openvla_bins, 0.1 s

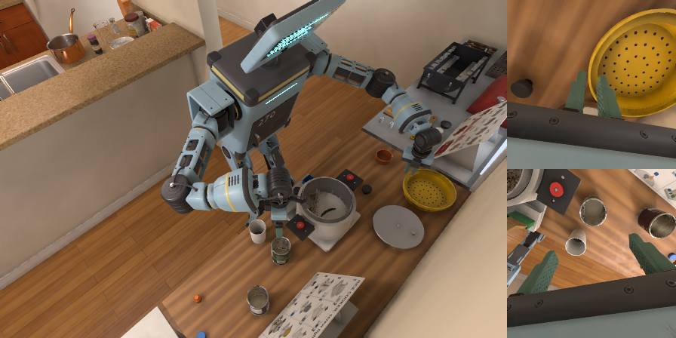R 87 168 1004, 7 61 79, -5 79 -61, 100. L 689 10 1318, 7 61 79, 88 33 -34, 17. Base. Camera 1209, -7 -61 -79

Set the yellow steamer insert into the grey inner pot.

128 128 128 128 128 128 232 128 134 136 128 128 128 39 128 128 128
